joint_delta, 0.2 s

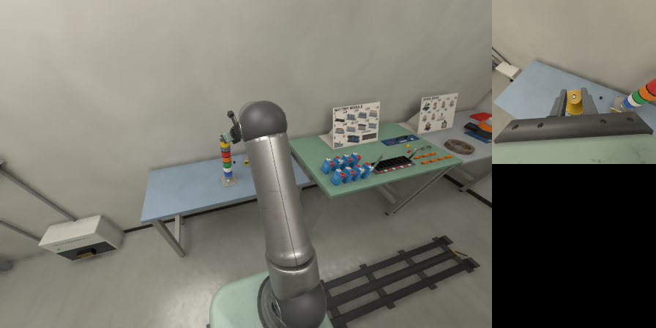R joints -5 36 -13 92 82 33 81, 745 41 1081, 67 38 -64, 50 -87 0, 27. Torso joints 574. Base. Camera 12 128 1590, 70 -20 -69, -27 -96 0

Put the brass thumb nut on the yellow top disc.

R504507506503514496482490 B500500500
